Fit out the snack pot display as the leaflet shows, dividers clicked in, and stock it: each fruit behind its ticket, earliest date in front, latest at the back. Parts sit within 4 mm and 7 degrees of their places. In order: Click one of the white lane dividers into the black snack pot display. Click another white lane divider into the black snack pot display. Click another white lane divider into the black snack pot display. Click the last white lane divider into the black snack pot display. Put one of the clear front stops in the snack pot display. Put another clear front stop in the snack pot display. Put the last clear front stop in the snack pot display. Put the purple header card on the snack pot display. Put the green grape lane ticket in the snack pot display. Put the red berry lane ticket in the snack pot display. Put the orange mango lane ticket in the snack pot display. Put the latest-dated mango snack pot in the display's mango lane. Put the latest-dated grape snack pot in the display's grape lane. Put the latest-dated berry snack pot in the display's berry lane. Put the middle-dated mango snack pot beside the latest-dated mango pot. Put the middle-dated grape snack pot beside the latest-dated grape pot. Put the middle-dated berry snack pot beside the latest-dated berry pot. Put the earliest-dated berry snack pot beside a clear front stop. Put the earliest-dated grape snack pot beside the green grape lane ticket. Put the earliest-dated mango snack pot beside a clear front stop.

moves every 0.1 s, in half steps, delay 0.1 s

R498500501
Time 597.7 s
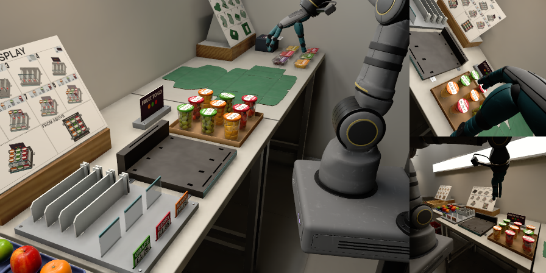C527 R564574543500600500401500513081t513490603i518589604m503590605e604531466

B501504497
B504513489
B507526479
B511539470
B515549462
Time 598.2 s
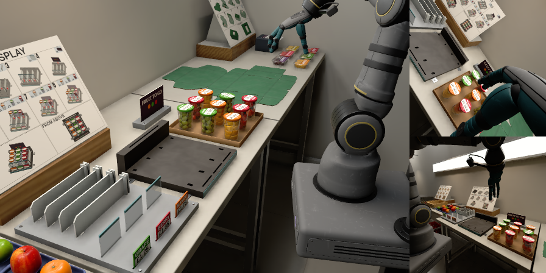C527 R564574538500600500402500517081t513490603i518589604m503590605e602531461

B517555456
B518559453
B519560452
B518557454
B516551459
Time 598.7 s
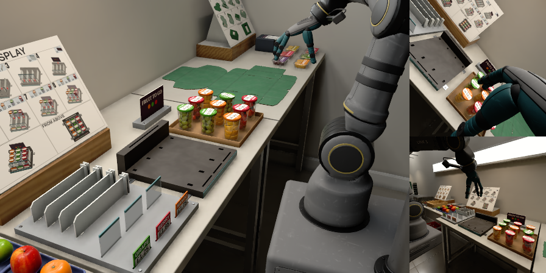C527 R564574515500600500406500534081t513490603i518589604m503590605e588531434

B512543466
B509532475
B505519485
hold
hold
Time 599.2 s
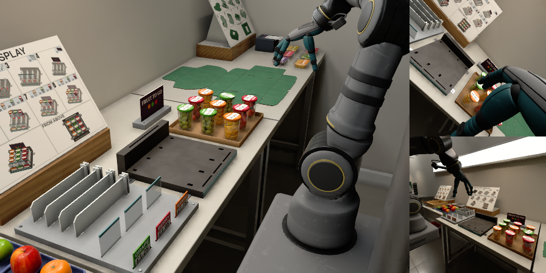C527 R561574502500600500409500543081t513490603i518589604m503590605e577531417

hold
hold
hold
R499506501
R499518501e500518500
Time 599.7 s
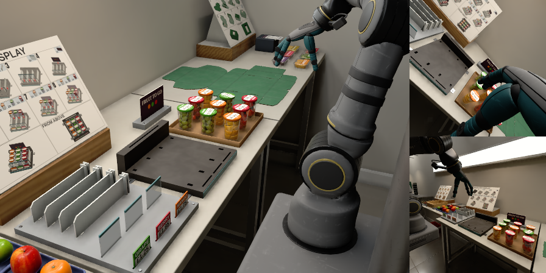C527 R562574502500600500409500542081t513490603i518589604m503590605e577531416

R499534501e500536500
R499550501e500550500
R499562501e501552499
R497560500e501552499
R497554500e500552500
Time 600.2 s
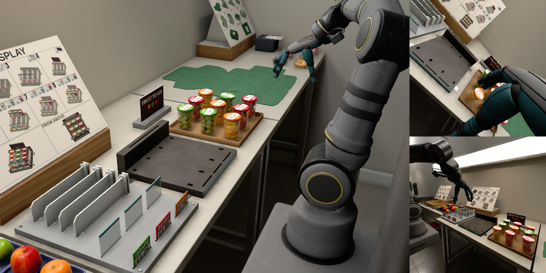C527 R562583502500600500409500542081t513490603i518589604m503590605e577538417

R499552501e500552500
R499552501e500552500
R499554501e500552500
R499552501e500552500
R499550501e500552500
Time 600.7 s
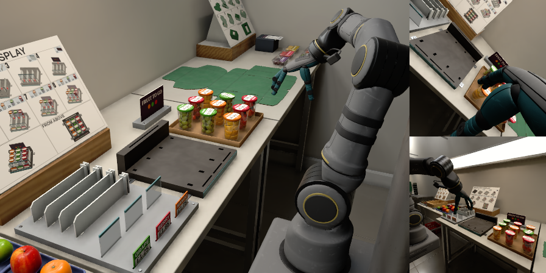C527 R562595502500600500409500542081t513490603i518589604m503590605e577549416

R499550501e500552500
R497544500e500552500
R497530500e499544501
hold
R499504501
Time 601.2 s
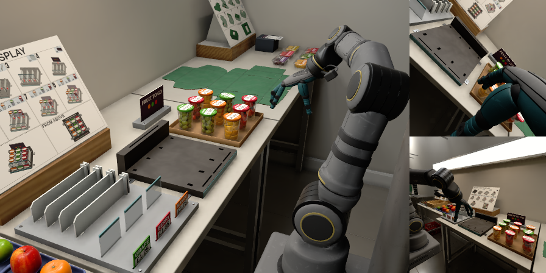C527 R562604502500600500409500542081t513490603i518589604m503590605e577560416

hold
hold
R470504487t500504501i500496501m500496500
R438506471t500510501i500490501m500490500
R407506454t500511501i500488501m500488500
R389506447t500513500i500488500m500488500
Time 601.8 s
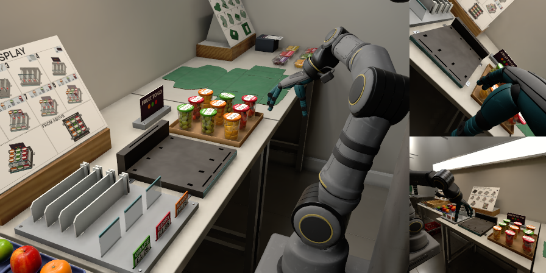C527 R557605500500600500409500542078t513494604i518584605m503585605e578562414

R380508441t500511500i500489500m500488500
R378508441t500511500i500489500m500488500
R376508439t500513500i500489500m500488500
R376508439t500512500i500488500m500488500
R376508439t500510500i500489500m500488500
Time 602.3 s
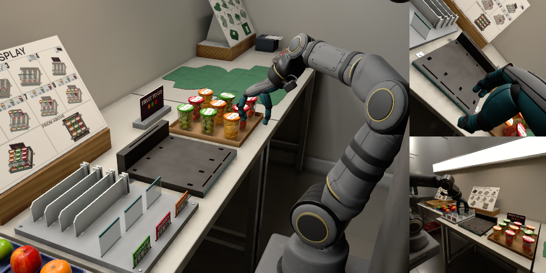C527 R533606488501600500410500543041t513512605i518566606m503566605e583564406

R378508441t500508500i500494500m500495500
R378508441t500504500i500496500m500496500
R378506441t500500499m500499500
R378506441t501505498i500494498m500496499
R376504442t500502500i500499500m500499500
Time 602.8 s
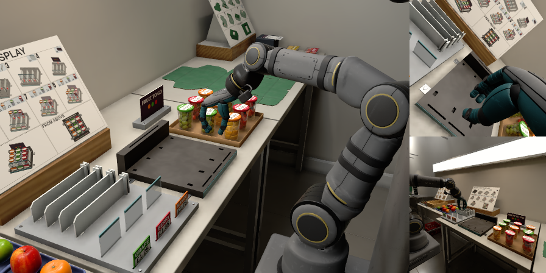C527 R506608475501600500410501543020t513523605i518555606m503556605e580563405

R376502442t500504499i500497499m500498499
R378502441t500509498i500495498m500497499
R376500439t500499500i500502500m500501500
R378498441t500497501m500501501
R378498441
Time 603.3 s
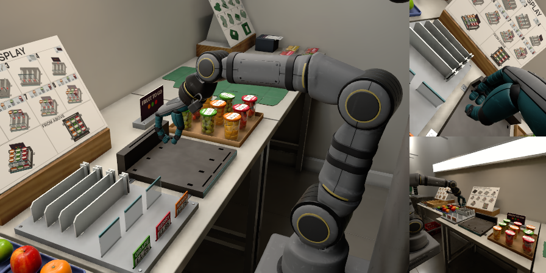C527 R480608462501600500410501543009t513529603i518549604m504552604e570560410

R378498441
R378506441
R382516442
R399528451
R421536462
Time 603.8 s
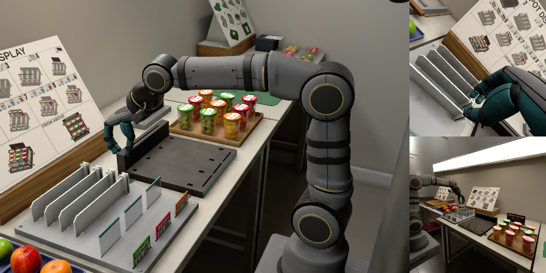C527 R453609449501600500409501542017t513525604i518554605m503554605e553560418

R452528480
R477514491
R493504499500498500500
R500500500500498500500
hold
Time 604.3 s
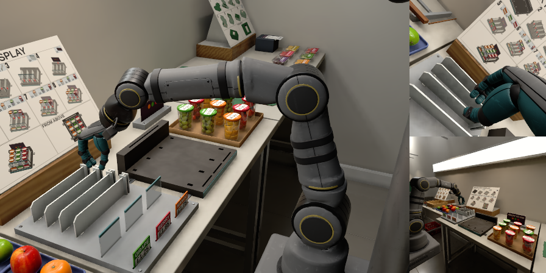C527 R443614443501600500409500542017t513525604i518554605m503554605e545562421

R501502501
R503520503
R504542504
R507562504
R507572504
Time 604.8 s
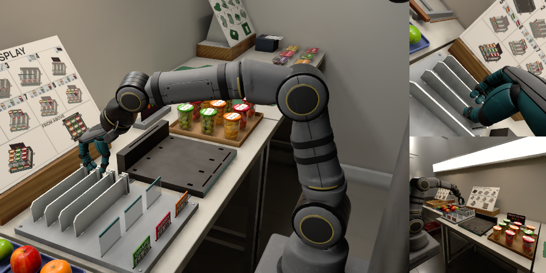C527 R443617443501600500409500542017t513525604i518554605m503554605e545562421

R507574504
R506572503t500502500i500498500m500497500
R503564503t500504500i500496500m500494500
R501554501i500496500
R501536501t500504500i500496500m500494499
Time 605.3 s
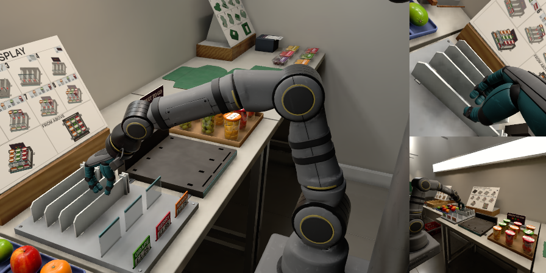C527 R444632444501600500409500542013t513526604i518552605m503551606e543563421

Rt500504500i500495500m500494499
Rm500495500
Rt500504500i500495500m500496500
Rt500499500i500495500m500501500
Rt500501500i500498500m500499500
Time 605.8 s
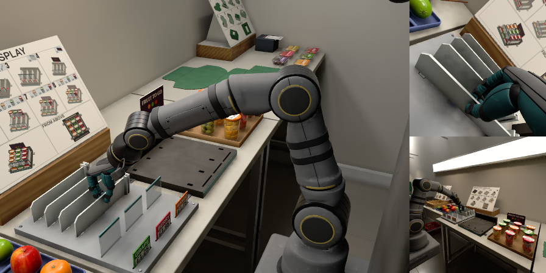C527 R445637444501600500409500542002t513531604i518546605m503544606e542563422

Rt500505498i500498498m500497498
R499500501t500508497i500498498
hold
R500498503i499497499m500497499
R500498503
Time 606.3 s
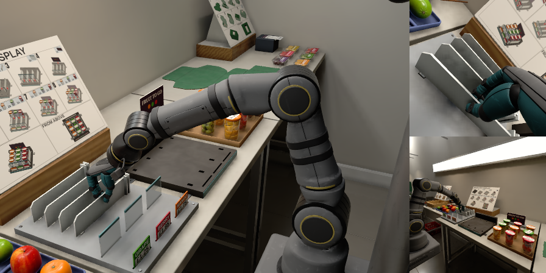C527 R444637444501600500409500542000t513532604i518544605m503544605e542563422

Rm501496499
hold
hold
R500468500
R501436501
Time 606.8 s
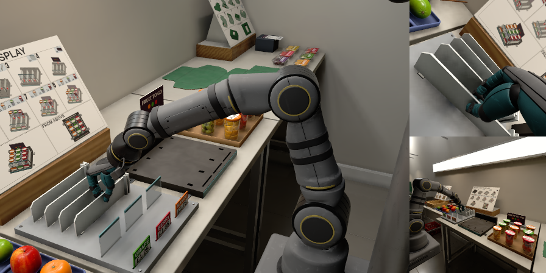C527 R444637444501600500409500542000t513532604i517544605m504544606e542563422

R506402509500504503500
R514392520501510501500
R533412548501526501500
R553446577503540500500
R567476600503552500500
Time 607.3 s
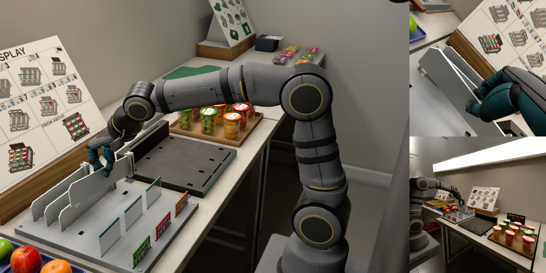C527 R447619447500600501412499547000t513532604i517544605m504543606e547561420

R573492608504558501500
R574500610504558501500
R575502608504558501500
R575502608504558501500
R575500608504560501500
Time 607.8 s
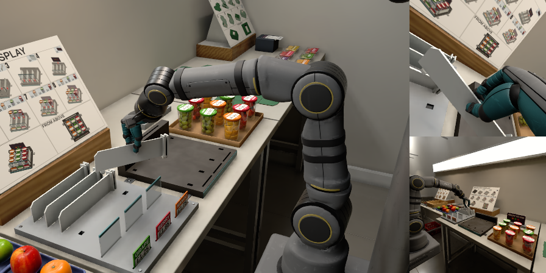C527 R462616470499600503438497578000t513532604i517544605m504543606e552560419

R573502608506560500500
R573502608506558500500
R573502608506558500500
R575502608504558501500
R575502608504558501500
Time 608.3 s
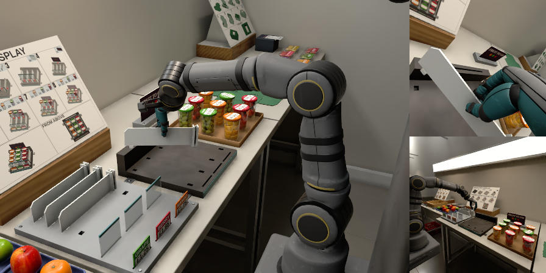C527 R478617493500600507477494597000t513532604i517544605m504543606e551561422

R575502608504558501500
R573502608504558501500
R571504607506558500500t501506499m500496498
R561522600504554499500
R549542587503546500500
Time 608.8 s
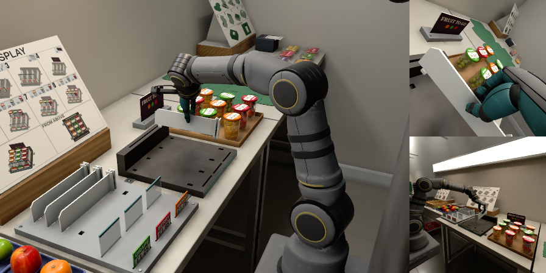C527 R494617516502600508521491597000t513532604i517544605m504543605e544564430

R526560561503530500500
R507562535
R498546516
hold
hold
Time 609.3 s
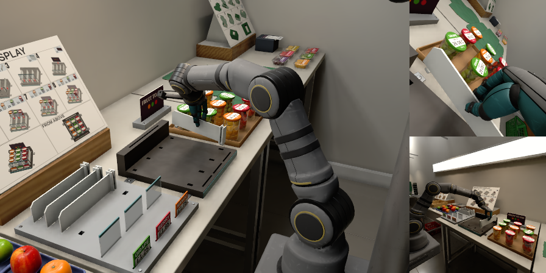C527 R500628529504599509541490591000t514532604i517545605m504543605e537569439

hold
hold
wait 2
R497502500499498499500
R497504500497494500500
R496508501496490499500
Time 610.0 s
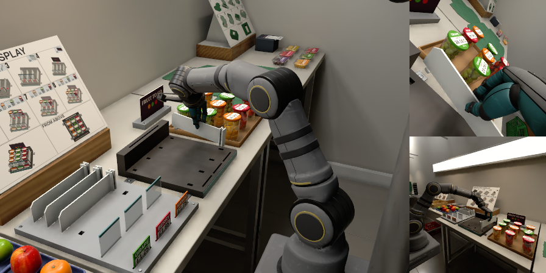C527 R499629529505599509540490591000t514532604i517545605m504543605e537570439

R496508501494488500500
R494510503493488499500t499506498
R494510503493488499500
R494510503493486499500
R494510503493486499500
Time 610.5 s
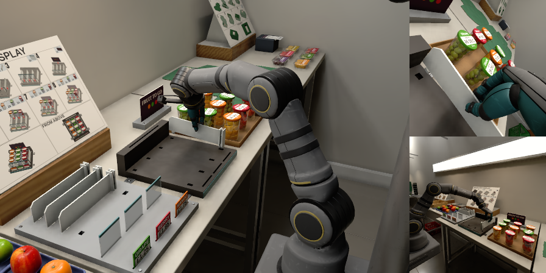C527 R498631529505600505532493594000t513532604i517545605m504543605e537570440

R496508501494488497500
R496508501496492499500
R497508500
R499510501
R500512500500498500500
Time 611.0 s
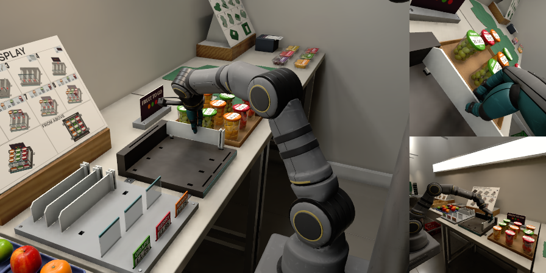C527 R497633529506600502526496597000t513532604i517545605m504543605e537570441

R500514500
R500510500
hold
hold
hold
R500504500t500515494i500491497m500494497
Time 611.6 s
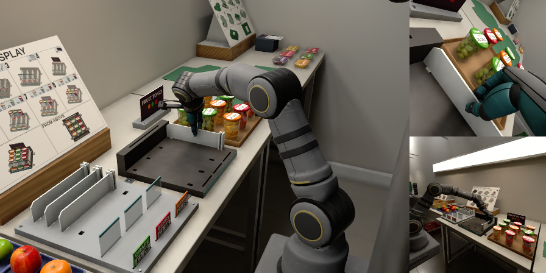C527 R497635529506600502525496597000t513532604i517545605m504543605e537570441

R500508500t502526487i499484492m500490494
R500512500t504533480i498479488m501487492
R500516500i498479488
R500518500
R500520500
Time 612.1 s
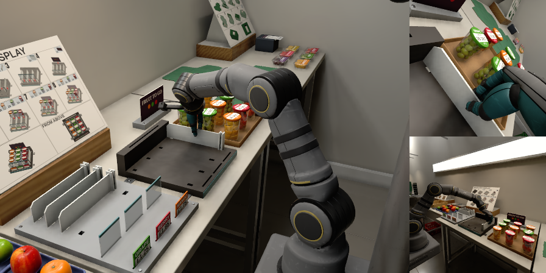C527 R498636530506600503525496597000t514534604i518544605m503542605e537571441

R500520500t503531481
R500518500
R500510500
R500502500
R500496500
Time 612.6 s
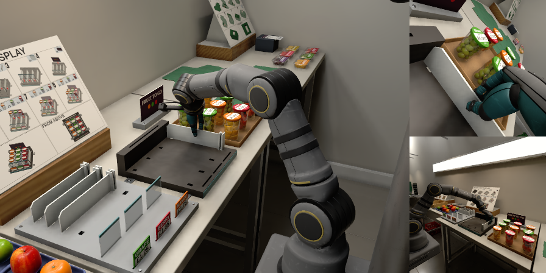C527 R498636529505600503525496597000t513534603i517544605m503542605e537571441

R500492500
R500492500
hold
hold
R500494500t502525488i499484492m502491495
R500496500t500509497i500494498m501497499
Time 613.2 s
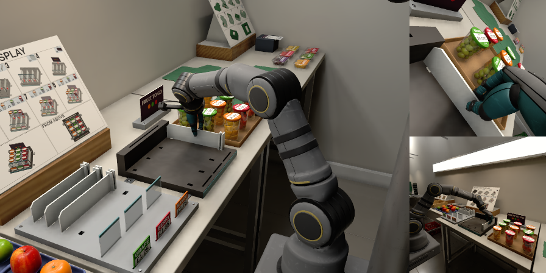C527 R498636530506600502525496597000t513534603i517544605m503542605e537571441

Rt500499500i500501500m499500500
Ri500501500m497501500
Rt500499499i500502499m499502499
Rt500499499i500502499m499502499
Rt500495500i500506500m499507500
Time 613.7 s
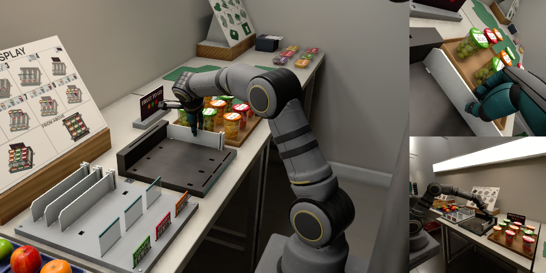C527 R498635530506600502525496597001t514531604i518546605m503544606e537570441

Rt499492500i500508500m500509500
Rt499494501i500506501
hold
R501502499
hold
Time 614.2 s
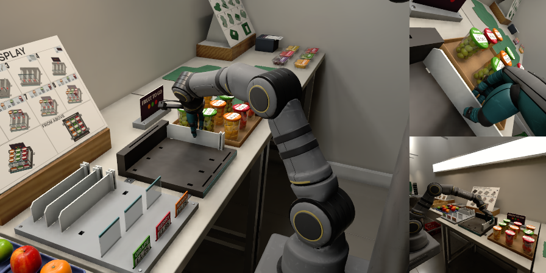C527 R498635529506600502525496597017t513524604i518554605m503553605e537570441

hold
hold
R499466499
R493436493500498500500
R472428466499484501500
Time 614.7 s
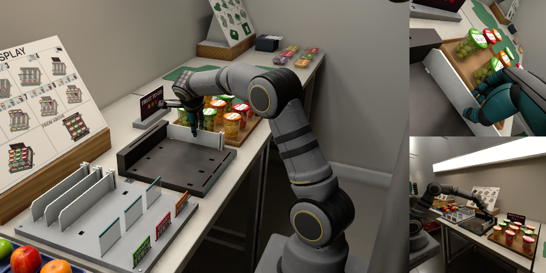C527 R498633529506600502525496597018t513524604i518554606m503554605e537570441

R450446434497468500500
R430470409497454500500
R420488396497448500500
R416496392499446501500
R415500390499446501500
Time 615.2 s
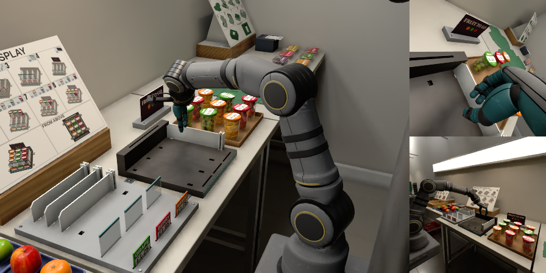C527 R485624513505600503498498600018t513524604i518554606m503554605e542565433

R418500390496446501500
R418500390496446501500
R416500392496446501500
R416502392497446503500
R415502390496446501500
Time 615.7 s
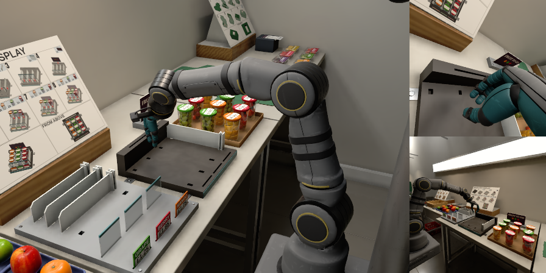C527 R467624489503600502458499591018t513524604i518554606m503554605e545563426

R415502390496446501500
R415502390496446501500
R416504392497446503500
R416506392497446503500
R419510395497448503500
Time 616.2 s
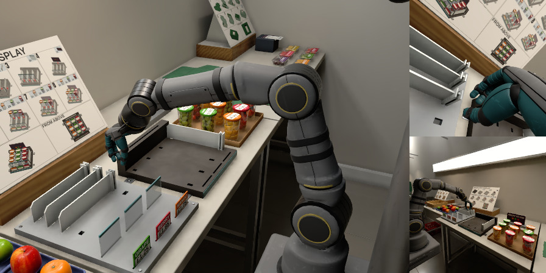C527 R449625465501600501426500567018t513524604i518554606m503554605e543563424

R427512406499452501500
R441510423499462501500e470514515
R461506452499476501500
hold
R494500494499496501500
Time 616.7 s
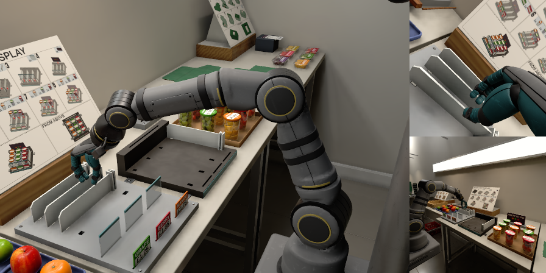C527 R435627448501600501410500543018t513524604i518554606m503554605e537566426

hold
hold
R501520504
R500540506t500503500i500496500m500498500
R500554506499498499500t500505500i500494500m500495500
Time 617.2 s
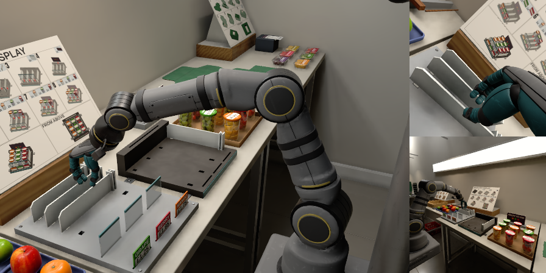C527 R435629448500600500409500542017t513524604i518554606m503554605e536566427

R500552503t500505500i500494500
R501536501t500505500i500494500m500495500
Rt500505500i500494500m500495500
Rt500505500i500494499m500495500
Rt500505500i500495499m500495500
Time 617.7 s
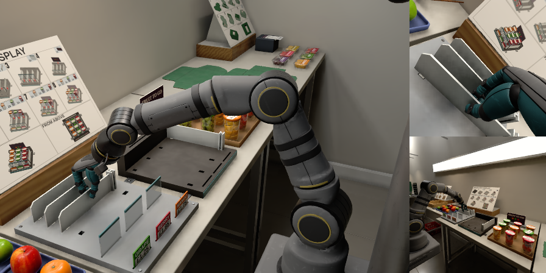C527 R435637448501600500409501541002t513531605i518546606m503546605e534567428

Rt500502499i500497499m501500500
R501496501t501506497i500495498m501500499
R501470501t501508497i499494498m501499499
R501436501500502500500m500498499
R506404509501506501500i499494498
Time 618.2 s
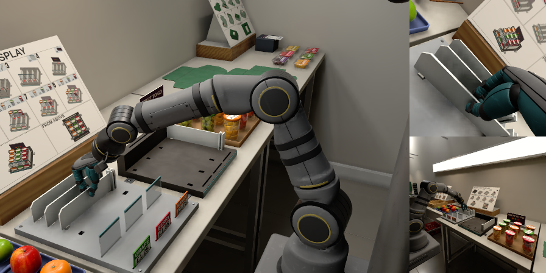C527 R435634448501600500409501541000t513532604i518544606m504545605e535567428

R517392520501514501500m500497499
R541414544501530501500
R564446568503548500500
R578476586504560501500
R585492593504566501500
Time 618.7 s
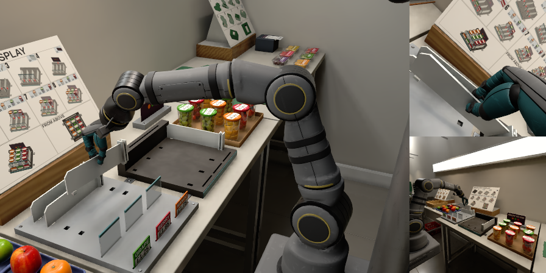C527 R443617456500600501419499559000t513532604i518543606m504545605e541564425

R585500596504568501500
R588502596506568500500
R585504596506568500500
R587504597506568500500
R587504597506568500500
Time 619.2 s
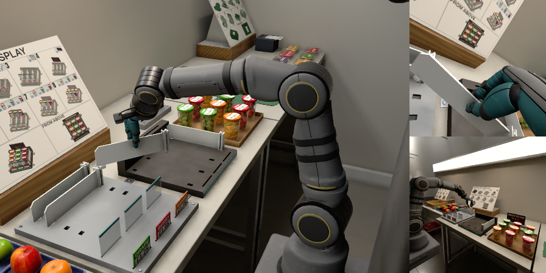C527 R461617477500600504457496590000t513532604i518543606m504545605e547562422

R587502594504568501500
R587502594504568501500
R587502594506568500500
R585504596506566500500
R583508593506564500500
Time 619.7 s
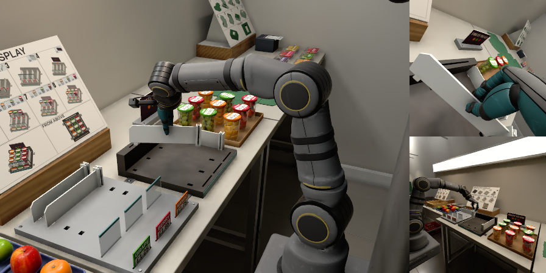C527 R480617497502600507507493599000t513532604i518543606m504545605e546562425

R569530584504556501500
R550554568504546501500
R524570544503530500500
R505570526
R496548510
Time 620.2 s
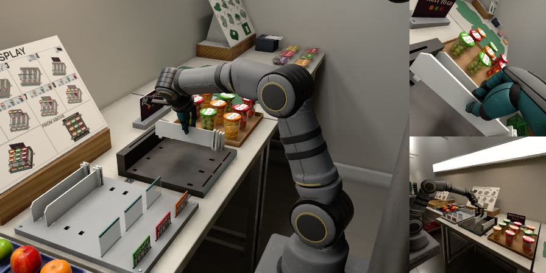C527 R492626512504600509541490591000t513532604i518543606m504545605e540566432

hold
hold
R500502500
hold
hold
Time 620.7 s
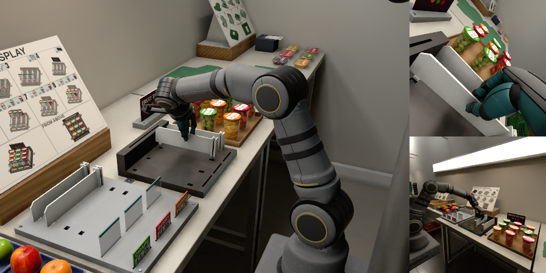C527 R491631513504599509542490590000t513532604i518543606m504545605e538567434

R496502501499502499500
R494506503499506496500
R491510503497508494500
R494510503499508493500
R494510503499506496500
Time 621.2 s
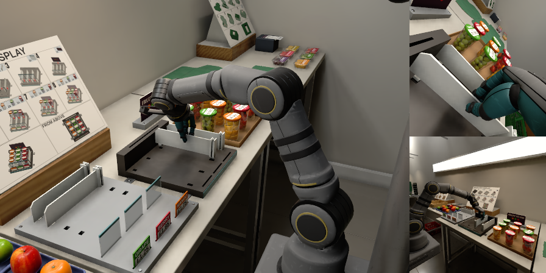C527 R490632513507599508544490589000t513532604i518543606m504545605e536568435

R499512501
R499514501t502508498i500495498m500497498
R500514500
hold
hold
